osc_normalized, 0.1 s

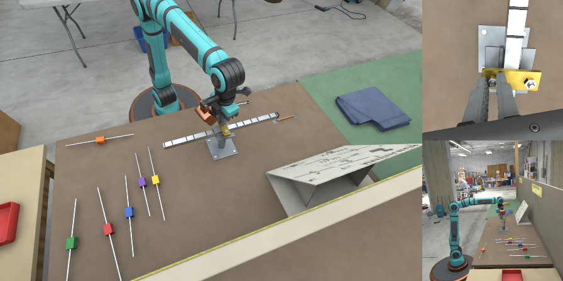R 669 97 167, 0 0 -100, 99 16 0, 12. Camera 1066 -163 788, -46 25 -85, 44 90 3

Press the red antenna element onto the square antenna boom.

[0.000, 0.000, 0.000, 0.000, 0.000, 0.000, 0.99]
